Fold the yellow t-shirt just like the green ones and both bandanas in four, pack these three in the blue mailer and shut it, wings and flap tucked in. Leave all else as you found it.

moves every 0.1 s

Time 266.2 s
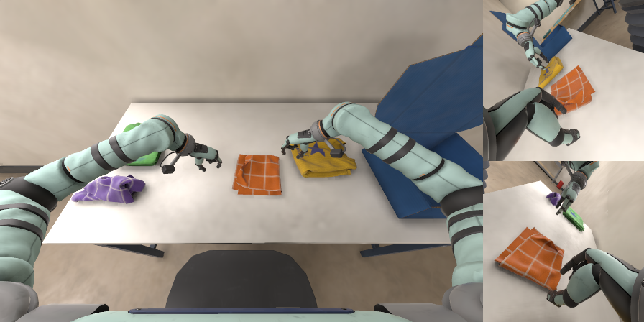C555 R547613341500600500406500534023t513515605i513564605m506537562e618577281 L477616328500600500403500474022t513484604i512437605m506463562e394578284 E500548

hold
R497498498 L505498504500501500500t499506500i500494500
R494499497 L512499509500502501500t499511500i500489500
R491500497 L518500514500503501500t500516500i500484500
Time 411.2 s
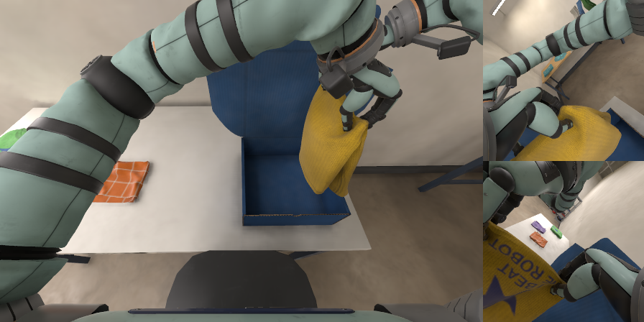C555 R550549340479598504404479519003t513525605i518540605m504541606e623533281 L551548307509600500401509495004t512466603i517449605m503450606e456535312 E500548

hold
hold
hold
hold
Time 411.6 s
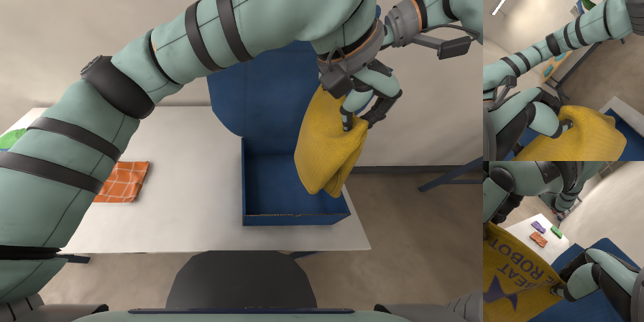C555 R550549340479598504404479519003t513525605i518540605m504541606e623534281 L551549307509600500400509495004t512466603i517449605m503450606e456535312 E500548

hold
hold
hold
hold
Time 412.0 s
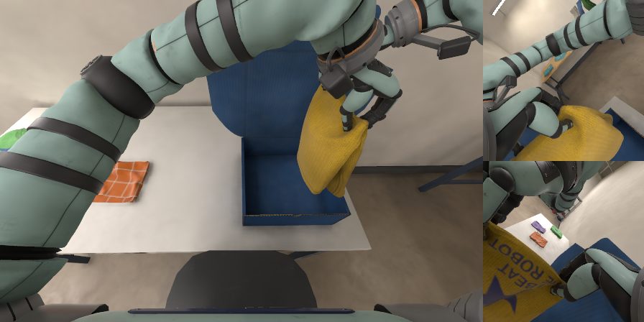C555 R550549340479598504404479519003t513525605i518540605m504541606e623533280 L551549307509600500401509495004t512466603i517449605m503450606e456535312 E500548

hold
hold
hold
hold
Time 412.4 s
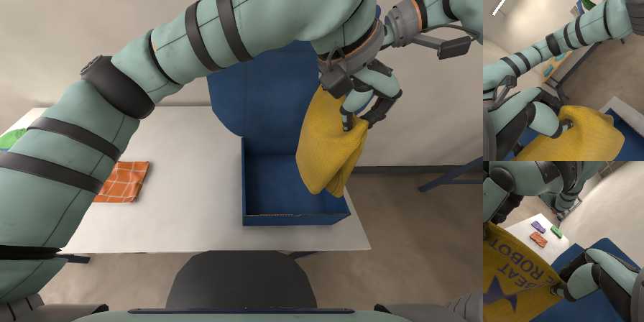C555 R550549340479598504404479519003t513525605i518540605m504541606e623533280 L551549307509600500401509495004t512466603i517449605m503450606e456535312 E500548

hold
hold
hold
hold
